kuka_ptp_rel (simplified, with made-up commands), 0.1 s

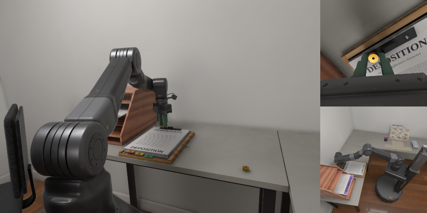R joints -31 73 31 0 75 -139, 722 327 838, 0 0 -100, -17 -99 0, 28. Torso joints 447. Base. Camera -119 -429 1209, 72 66 -23, 66 -74 -6

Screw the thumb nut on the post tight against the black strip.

PTP_REL {A1 0.00, A2 0.09, A3 -0.18, A4 -0.03, A5 0.21, A6 -10.45}
GRIP(18.7)
